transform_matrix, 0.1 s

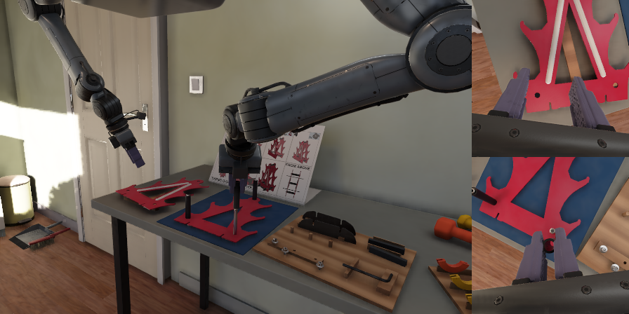R 195 -96 149, 41 29 -87, 59 -81 0, 15. L 255 354 127, 38 -18 -91, -43 -90 0, 52. Base. Camera -415 -477 400, 82 52 -24, 54 -84 4
right matrix: 0.700 0.587 0.407 0.195 0.509 -0.810 0.293 -0.096 0.502 0.002 -0.865 0.149; gripper: 0.015
left matrix: 0.818 -0.432 0.381 0.255 -0.391 -0.902 -0.184 0.354 0.423 0.001 -0.906 0.127; gripper: 0.052
base: 0.000 0.000 0.000

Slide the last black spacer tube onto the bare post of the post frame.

right matrix: 0.700 0.586 0.408 0.208 0.508 -0.810 0.293 -0.087 0.502 0.002 -0.865 0.145; gripper: 0.012
left matrix: 0.818 -0.432 0.381 0.255 -0.391 -0.902 -0.183 0.354 0.423 0.001 -0.906 0.127
